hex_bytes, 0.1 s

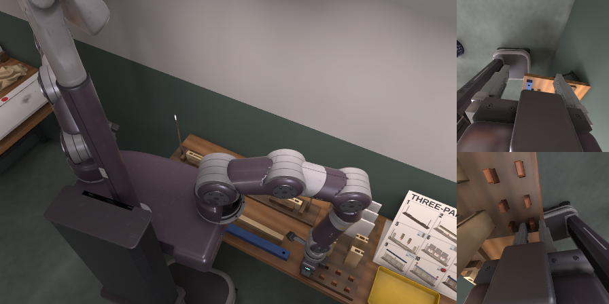R 251 1233 473, 0 100 0, -49 0 -87, 26. L -492 1072 890, 0 100 -1, 49 1 87, 94. Base. Camera 1276, -1 78 62, 100 2 0

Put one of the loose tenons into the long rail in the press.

800800800800800800FFF800800800800800800000800800800
